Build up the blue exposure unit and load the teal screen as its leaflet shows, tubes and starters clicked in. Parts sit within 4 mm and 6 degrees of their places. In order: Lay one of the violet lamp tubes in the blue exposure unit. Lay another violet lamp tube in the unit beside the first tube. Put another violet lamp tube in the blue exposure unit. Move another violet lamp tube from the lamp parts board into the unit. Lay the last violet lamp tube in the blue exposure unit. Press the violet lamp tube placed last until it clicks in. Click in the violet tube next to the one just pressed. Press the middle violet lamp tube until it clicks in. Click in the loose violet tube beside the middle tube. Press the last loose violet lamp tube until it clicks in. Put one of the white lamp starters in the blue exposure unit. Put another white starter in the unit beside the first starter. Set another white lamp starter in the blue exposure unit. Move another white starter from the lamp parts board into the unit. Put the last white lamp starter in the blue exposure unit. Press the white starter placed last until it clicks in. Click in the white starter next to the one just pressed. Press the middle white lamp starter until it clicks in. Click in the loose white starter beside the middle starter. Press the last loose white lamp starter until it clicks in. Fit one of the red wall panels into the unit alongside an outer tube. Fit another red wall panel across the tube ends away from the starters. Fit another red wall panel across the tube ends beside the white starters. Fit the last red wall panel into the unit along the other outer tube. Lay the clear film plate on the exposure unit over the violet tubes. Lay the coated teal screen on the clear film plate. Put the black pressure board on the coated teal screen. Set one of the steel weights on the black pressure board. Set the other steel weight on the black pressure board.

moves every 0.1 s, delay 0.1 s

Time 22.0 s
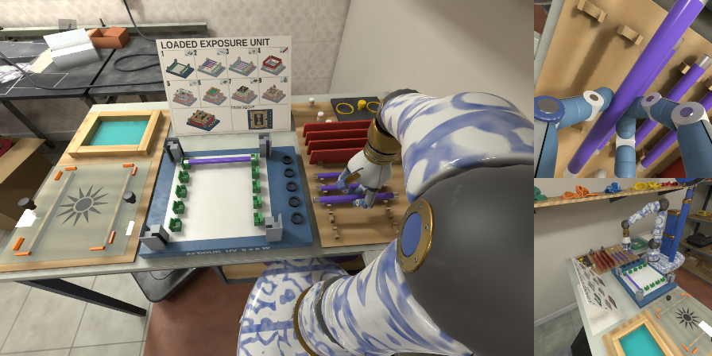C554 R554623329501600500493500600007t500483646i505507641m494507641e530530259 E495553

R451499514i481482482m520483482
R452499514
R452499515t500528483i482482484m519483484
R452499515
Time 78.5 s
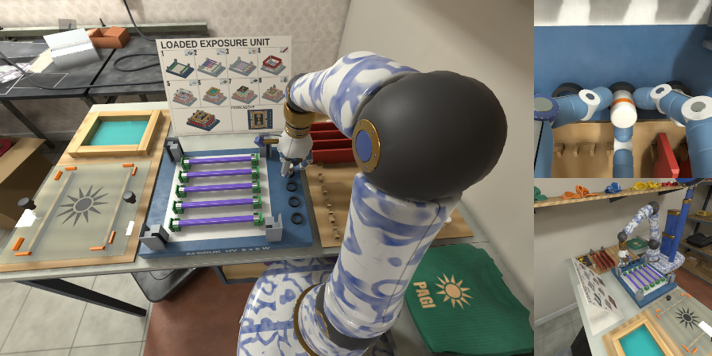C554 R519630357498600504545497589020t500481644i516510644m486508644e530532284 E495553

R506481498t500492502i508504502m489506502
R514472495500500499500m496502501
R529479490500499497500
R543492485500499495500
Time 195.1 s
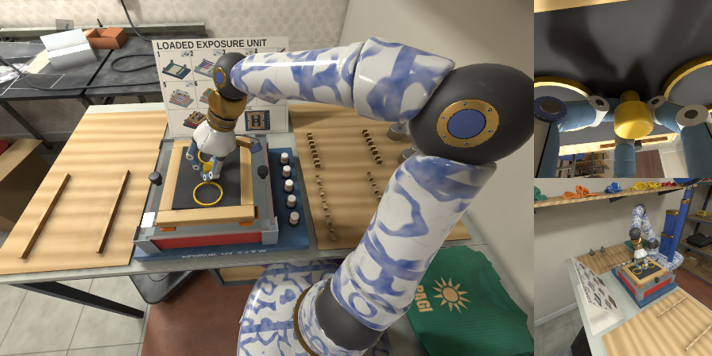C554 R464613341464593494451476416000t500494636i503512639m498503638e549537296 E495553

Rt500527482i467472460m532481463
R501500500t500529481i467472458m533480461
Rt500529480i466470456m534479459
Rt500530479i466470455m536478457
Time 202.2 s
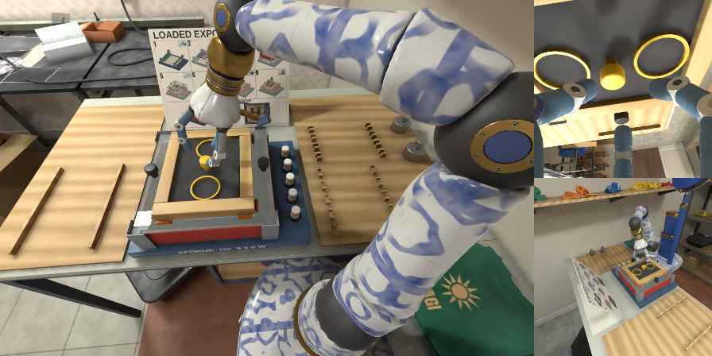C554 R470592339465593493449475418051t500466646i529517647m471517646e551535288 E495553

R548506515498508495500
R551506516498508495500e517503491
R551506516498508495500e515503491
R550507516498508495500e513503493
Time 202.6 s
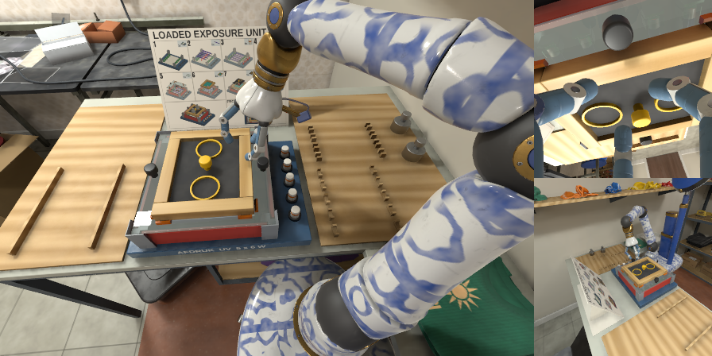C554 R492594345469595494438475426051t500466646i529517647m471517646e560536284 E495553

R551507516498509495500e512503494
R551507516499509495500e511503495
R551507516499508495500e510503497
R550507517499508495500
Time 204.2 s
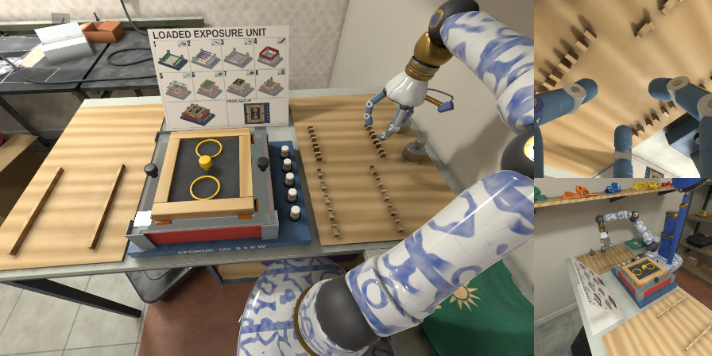C554 R582606372490599498405490471051t500466646i529517647m471517646e581549291 E495553

R550507517500509495500e512520520
R551508517501509495500e512523522
R551508517501509496500
R545507515501508496500
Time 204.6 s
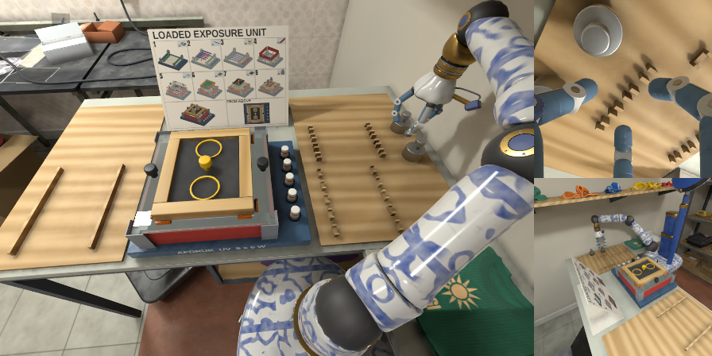C554 R605608379496600499401496484051t500466646i529517647m471517646e587558300 E495553

R538506513501507496500
R522504508
R507501504500501498500
R500499501
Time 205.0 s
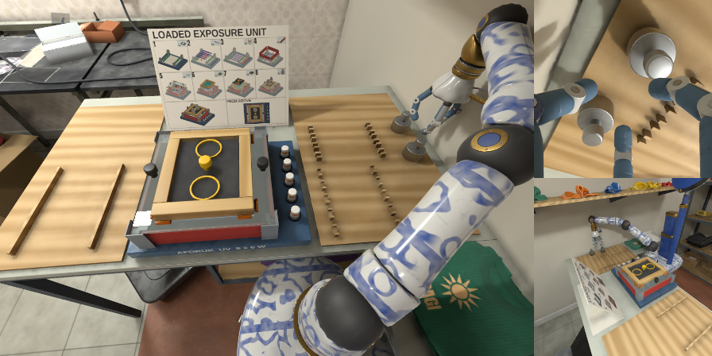C554 R618610383499600500400499492051t500466646i529517647m471517646e588567309 E495553

hold
R499499499
R496498490
R494498481500501500500
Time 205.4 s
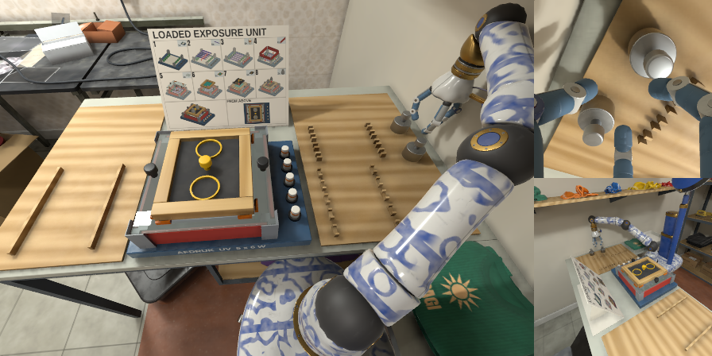C554 R618610382500600500400500492051t500466646i529517647m471517646e588567309 E495553

R493499476501502500500
R492501478
R495501485500501500500
hold
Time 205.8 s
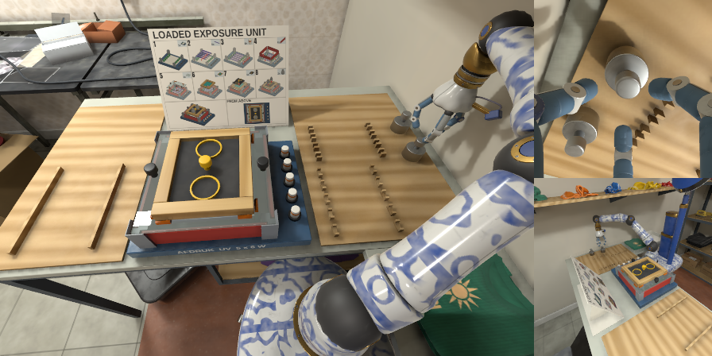C553 R615610373501600501400501494051t500466646i529517647m471517646e589558297 E495553

hold
hold
R500508500t500502500i497498500m502499500
R500516500t500508500i492496500m507496500
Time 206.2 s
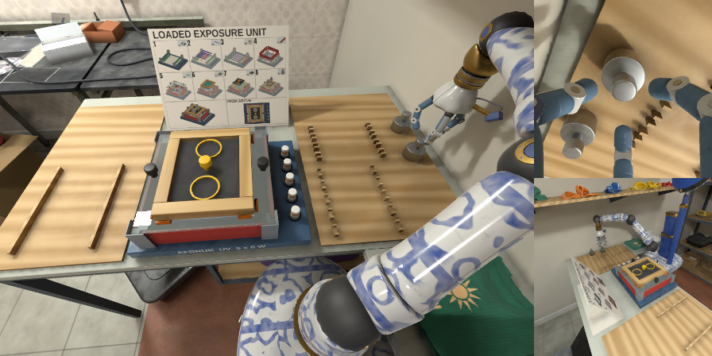C554 R615611372501600501400501494051t500466646i529517647m471517646e589557295 E495553

R500518499t500511500i489494500m510494500
R500516499t500511500i489494500m510494500e506504497
R500509499t500511500i489493500m510494500e505503498
Rt500504499i494496497m506497498
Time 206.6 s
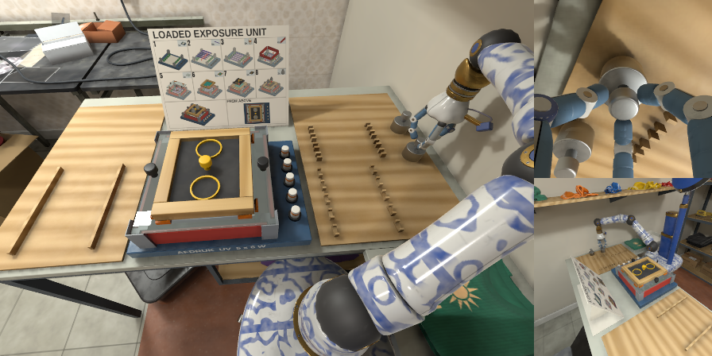C554 R615618372500600500400500494028t500478646i518511647m481511647e591559294 E495553

R500500500t500516491i477487485m522487486
Rt500531478i461478463m539478464
Rt500539468i454474447m545474448
Rt500537470m545474449
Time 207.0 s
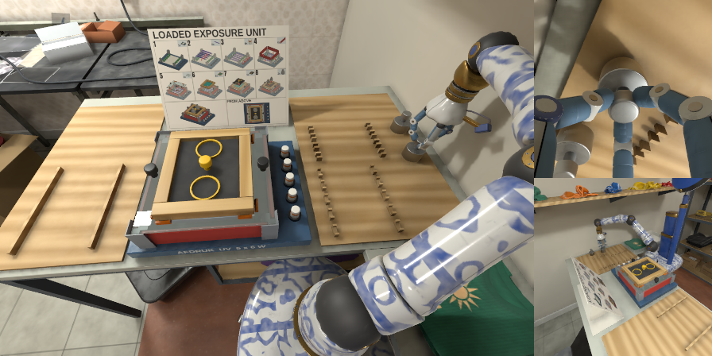C554 R615619372500600500400500494020t500483644i516509645m484510645e591559294 E495553

Ri455475449
R500498500m544474450
R500495500
R498490499
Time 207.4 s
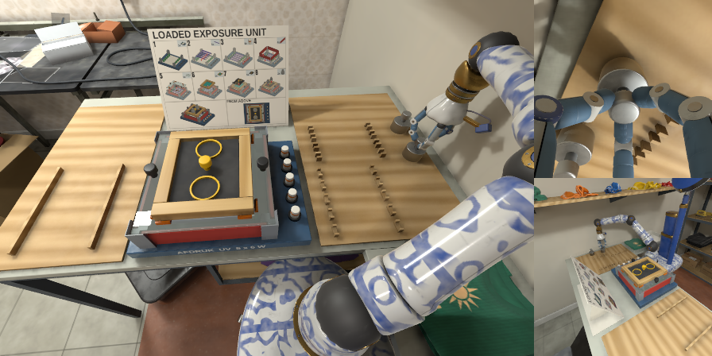C554 R615619372500600500400500494019t500484644i516509645m484510645e591559294 E495553

R489480498
R478474497
R466474496
R458479495
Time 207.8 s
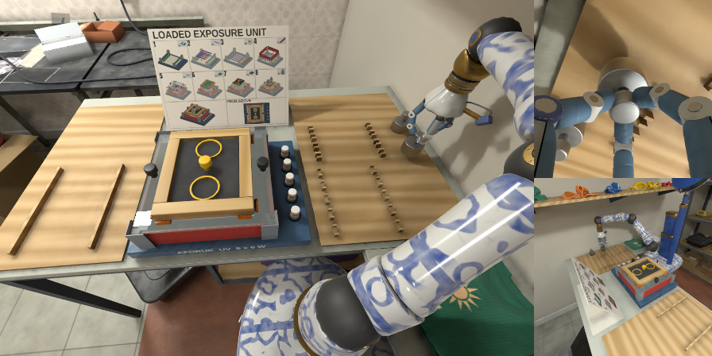C554 R608611371501600501400501494019t500484644i516509645m484510645e588556293 E495553

R455484494499500500500
R454486494e483484491
R453486494
R454486493
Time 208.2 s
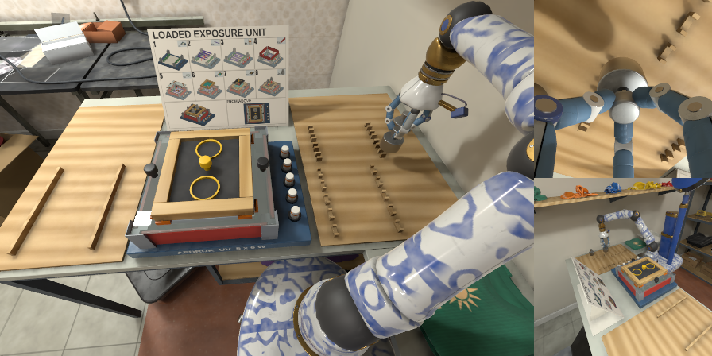C554 R588606369501600500400501494019t500484644i516509645m484510645e580547288 E495553

R454487493
R454487494
R454486494
R454486494
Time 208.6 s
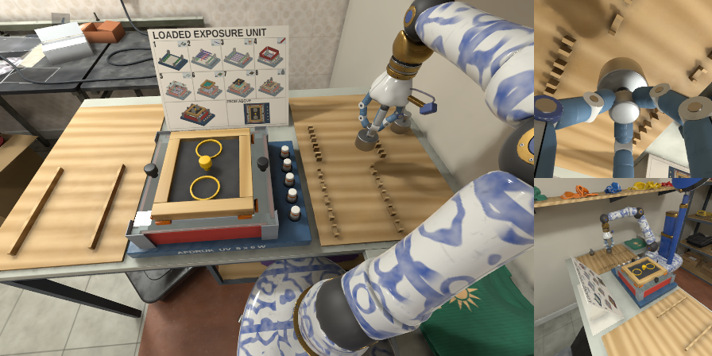C554 R568601367501600501400501494019t500484644i516509645m484510645e570541285 E495553

R454486494499500501500
R455487494e484494499
R455487494t500535472i455475449m544474449e485495499
R454487494
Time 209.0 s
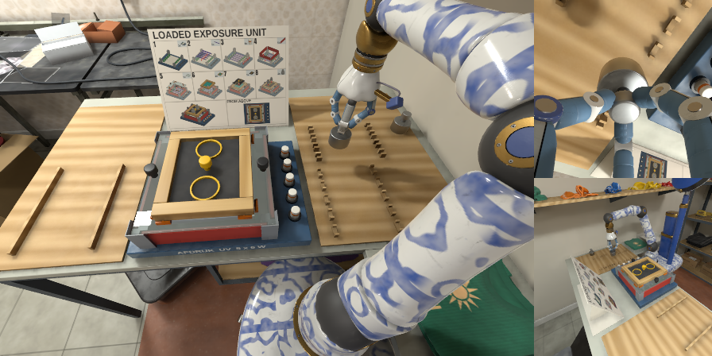C554 R548597365501600500400501494019t500484644i516509645m484510645e561537284 E495553

R454487494
R455487494
R455487494499500500500
R454487494
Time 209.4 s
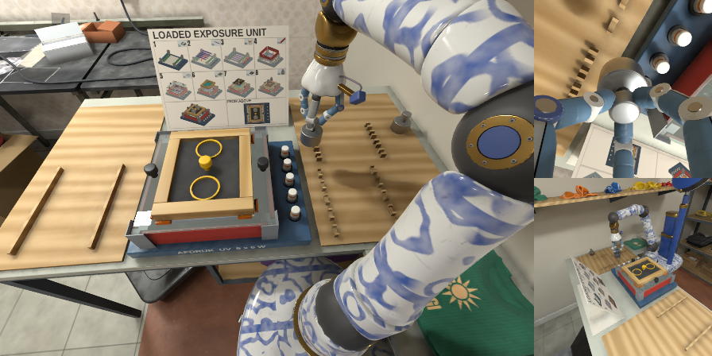C554 R528592362501600501400501495019t500484644i516509645m484510645e553535284 E495553

R454487494
R455488494e493503514
R455488494499499501500
R455488494
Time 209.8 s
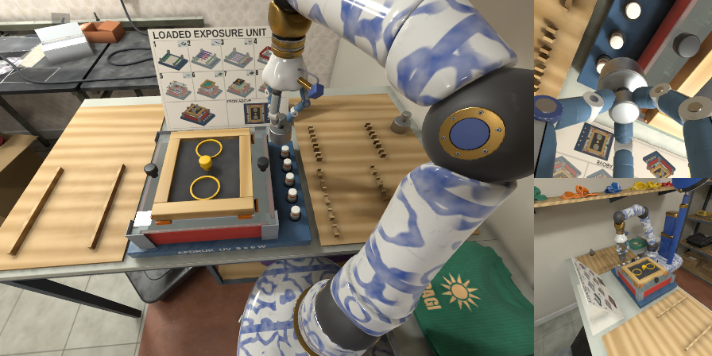C554 R507587360501600501400501495019t500484644i516509645m484510645e548535289 E495553

R455488494
R455488494500500500500
R456488495
R455488494t500535473i454476449
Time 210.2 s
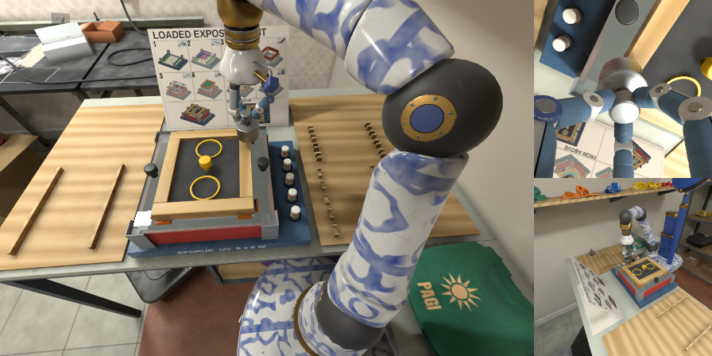C554 R487583358501600500400501494019t500484644i516509645m484510645e542537298 E495553

R455492494499500500500e475512524
R456497494e474514523
R469509496
R482518497
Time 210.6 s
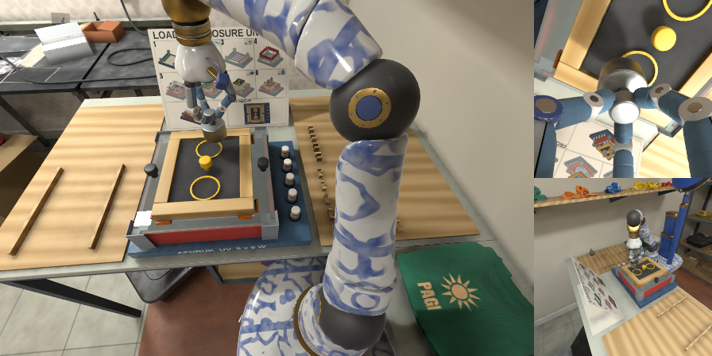C554 R468581356501600500400501494019t500484644i515509645m484510645e531542309 E495553

R494513498
R499503499
hold
hold
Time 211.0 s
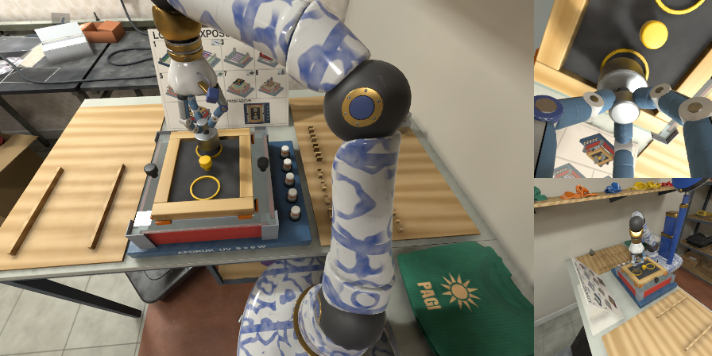C554 R465587355500600500400500494019t500484644i515509645m484510645e530543310 E495553

R500501498502500502500
R500505496503500503500
R500506497502500502500
R500505499
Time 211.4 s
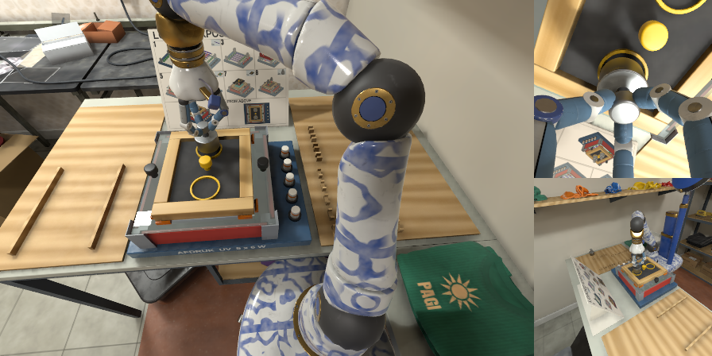C554 R465589355498600503400498494019t500484644i515509645m484510645e532542308 E495553

R501505500
R501503499
R500501499
Rm545474448
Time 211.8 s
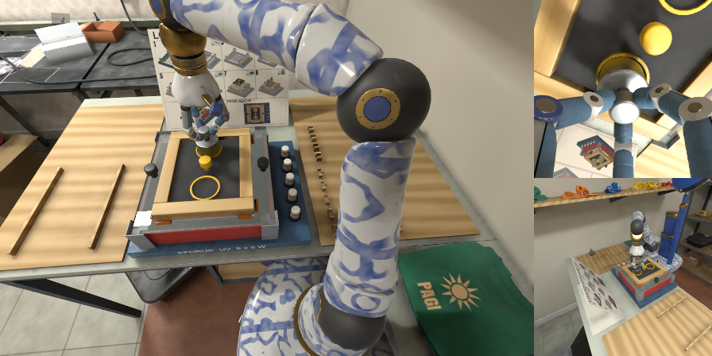C554 R465592355498600503400498494019t500484644i515509645m484510645e533542307 E495553

hold
hold
R501499500t500520489i471485479m529483479
Rt500499500i499500500m501500500
R500498500i500501500m499500500
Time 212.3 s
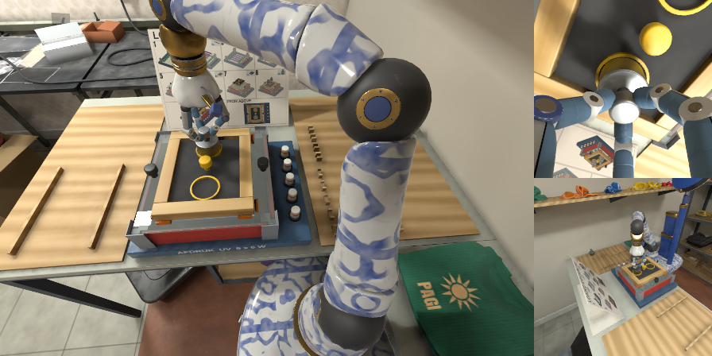C554 R465592355497600503400498494020t500483644i516509646m483510645e533542307 E495553

Rt500499500i501501500m499500500
Rt500499499m499500499
Rt500498499i501501499m499501499
Rt500490501i509505500m493504500
Rt500486502i512507500m489507501
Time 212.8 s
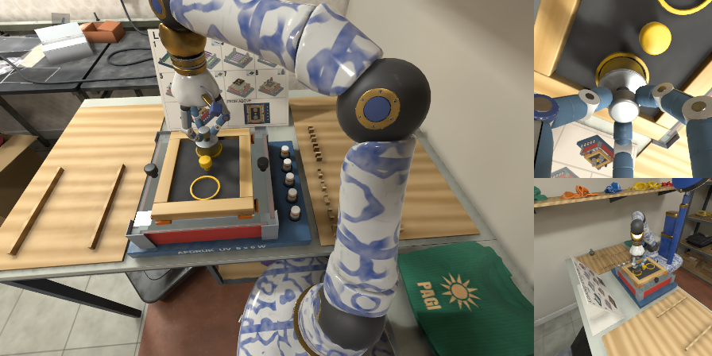C554 R465591355497600503400498494026t500480644i518511646m480511645e533542307 E495553

R500498500t500489502i510505501m491505501
R501493501
R506482502
R514475504
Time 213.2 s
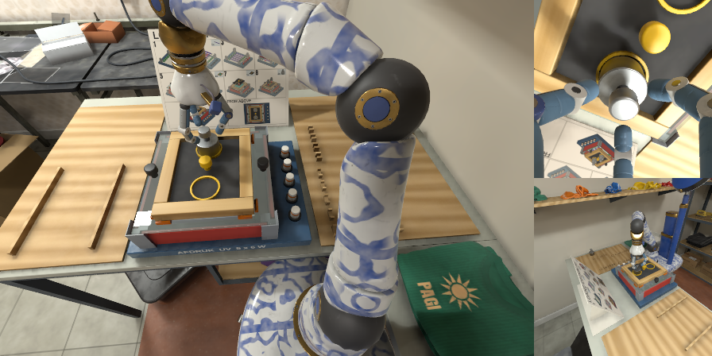C554 R465590355497600503400498494050t500467646i529517646m471517646e532542307 E495553

R529483509501500500500
R542496514502500499500
R548504516t500499500
R548507516501500499500e524496488
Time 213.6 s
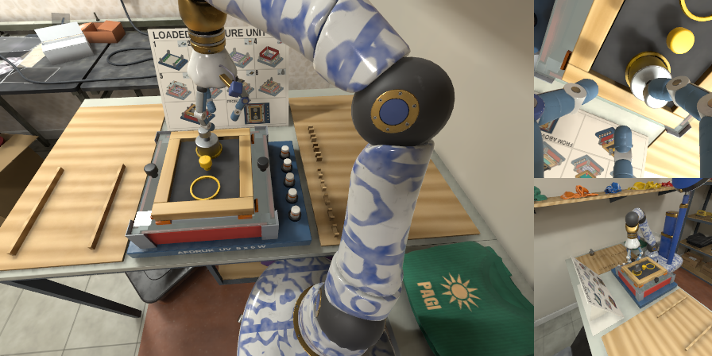C554 R477584359498600504400498494051t500467646i529517647m470517646e537539303 E495553

R549509516501500499500
R549509516502500499500
R548509515
R548509516501500498500
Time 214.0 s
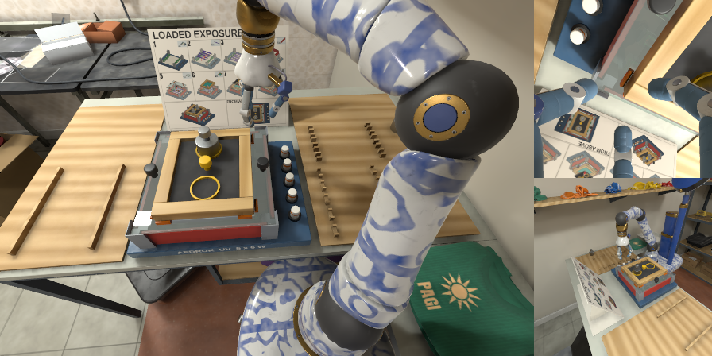C554 R498587366499600506400499494052t500466646i529517647m470517646e547538297 E495553

R548509516502500498500
R548509516
R548509516501501499500
R548510517502501499500
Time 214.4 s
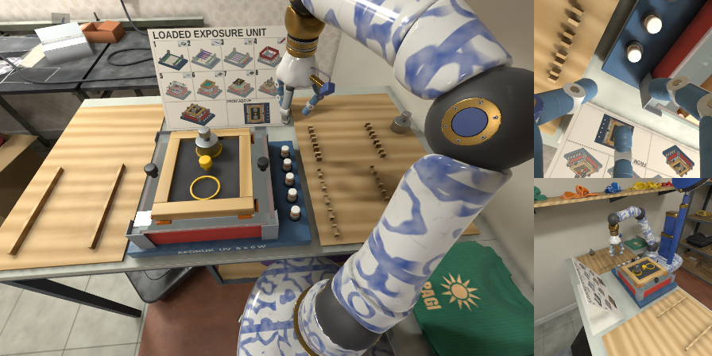C554 R520592372501600507400501494052t500466646i529517647m470517646e554538295 E495553

R549510516502500498500e520507503
R548509516
R549510517501500499500
R548509516502501499500
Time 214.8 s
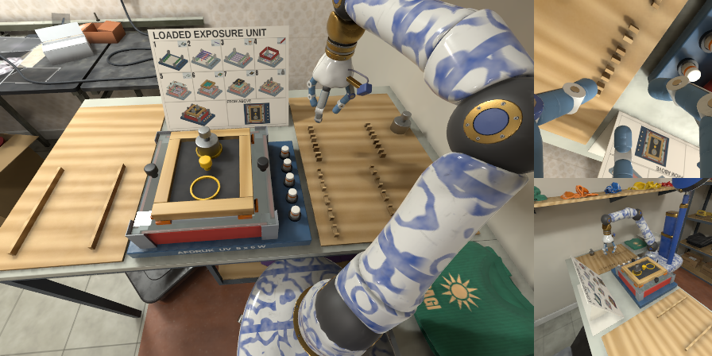C554 R542596379502600508400503494052t500466646i529517647m470517646e562541296 E495553

R548509516502501498500
R548510516502500498500
R548510516
R548510516502500499500
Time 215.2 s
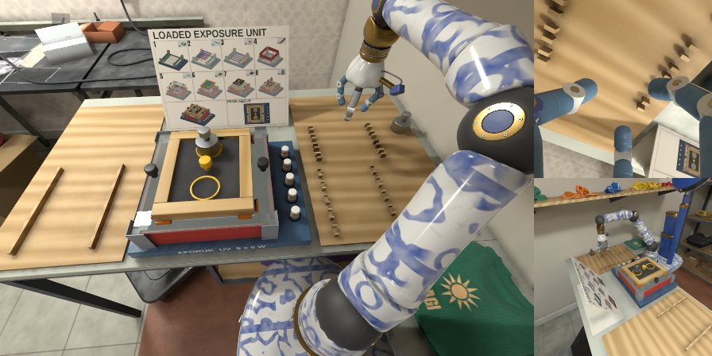C554 R563600386504599510400504494052t500466646i529517647m470517646e570546299 E495553

R548511516502500498500e518519513
R549510516e517521514
R549510516502501498500e515521516
R548510516
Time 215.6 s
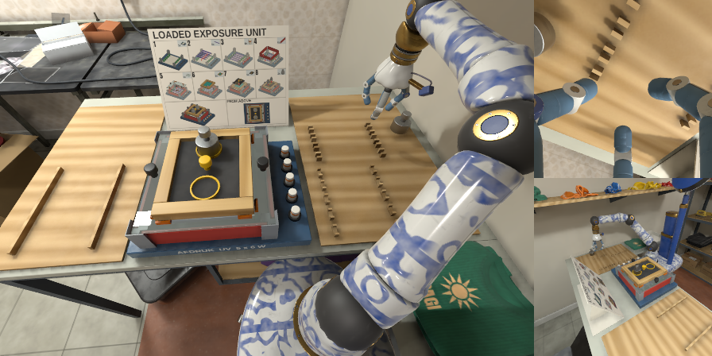C554 R585604393505599511400506494052t500466646i529517647m470517646e578554305 E495553

R548510516
R547511517502500498500
R544510515
R536508512
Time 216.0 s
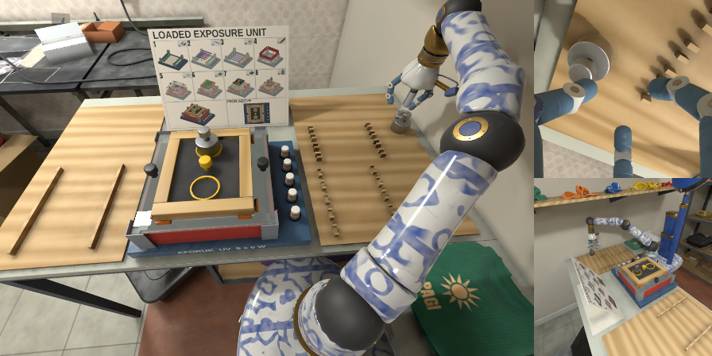C554 R606608399507599513400507494052t500466646i529517647m470517646e582566315 E495553

R521505508
hold
hold
hold
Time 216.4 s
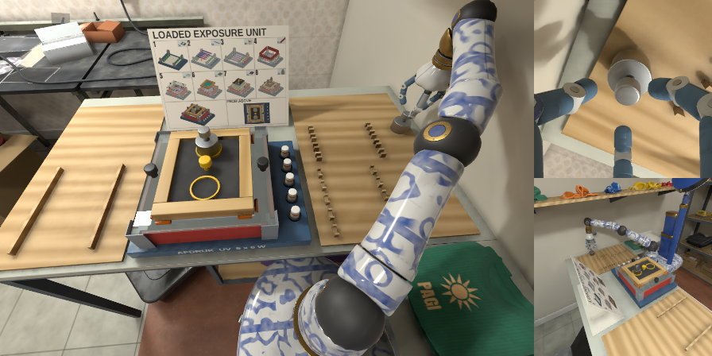C554 R616610402507599513400508494052t500466646i529517647m470517646e581576324 E495553

hold
hold
R499507500501500499500t500504500i495497500m504497500
R498514501501501498500t500510500i490495500m509495500
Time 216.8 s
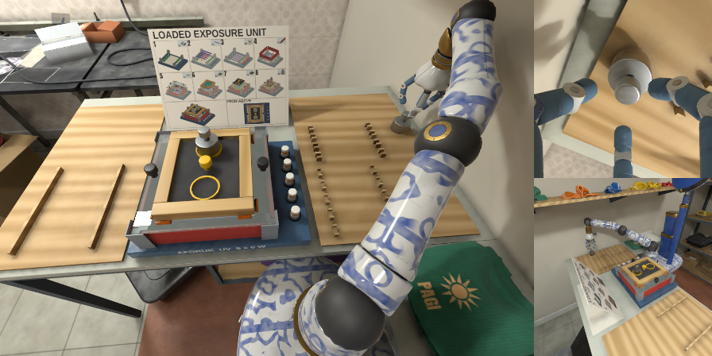C554 R616611403508599514401509494052t500466646i529517647m471517646e580575324 E495553

R498516500501501498500t500511500i489494500m510494500
R497515501t500511500i489494500m510494500
R499509500t500511500i491494500m510494500
R499503501t500504501i495497500m504498500
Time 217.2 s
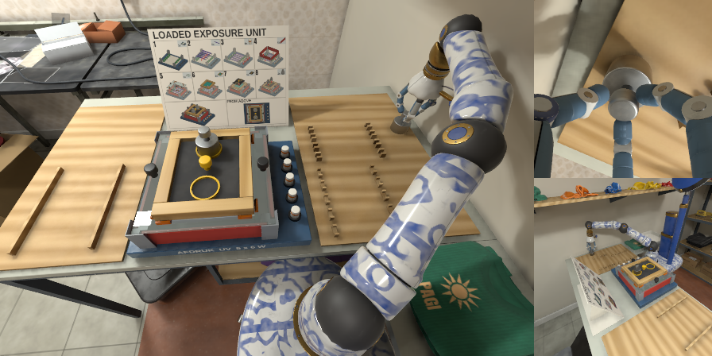C554 R615618403510598515401511495026t500479646i518510647m481511647e584572318 E495553

Rt500506497i489494494m511494495
Rt500524485i468482475m532482476
Rt500537472i456475454m544475455
Rt500540467i454474446m547474446
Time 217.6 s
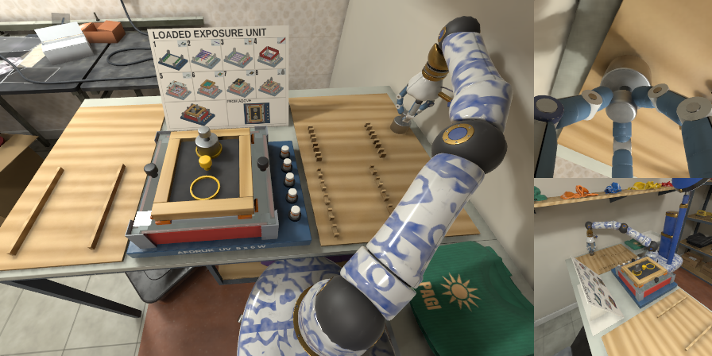C554 R615618403510598515401511495021t500482646i515508646m482509646e584572318 E495553

hold
R500498500500500499500
R500495500
R499490499t500538469
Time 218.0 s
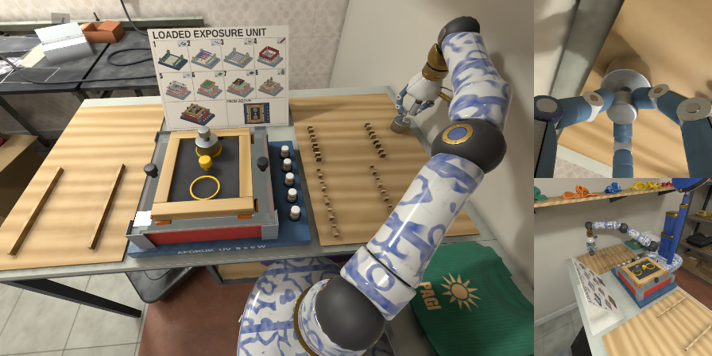C554 R615618403511598514401511495020t500483645i515509646m483510646e584572318 E495553

R491480495
R480473489
R469473483e498472476
R462479479
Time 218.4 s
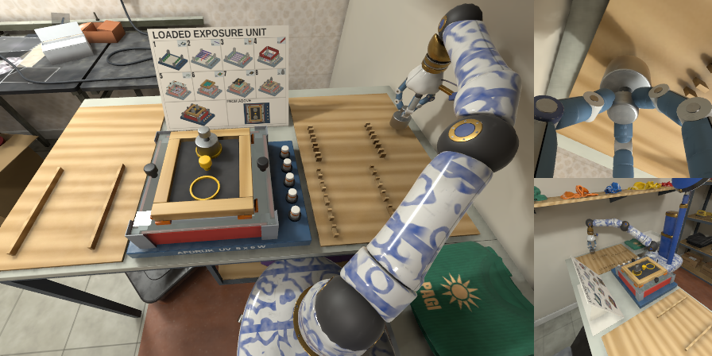C554 R609611400511598515401512495020t500484644i515509646m483510646e583567315 E495553

R459483477
R458485477500499501500
R458485477
R459486477499500501500
